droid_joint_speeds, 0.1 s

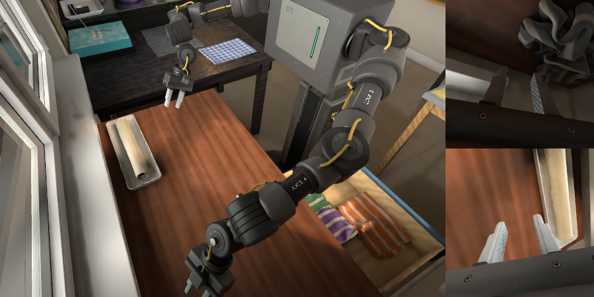R joints 69 38 -68 116 -84 -37 67, 560 -202 951, 50 16 -85, 87 -4 50, 39. L joints 77 32 -75 36 -52 -20 -85, 784 460 920, 52 13 -84, -22 98 2, 35. Torso joints 769. Camera 783 602 1606, -32 -57 -76, -86 51 -1

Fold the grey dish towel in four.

[0.00, 0.00, 0.00, 0.00, 0.00, 0.00, 0.01, 0.64, 0.02, -0.07, 0.02, -0.20, 0.03, 0.09, -0.04, 0.68, 0.000]
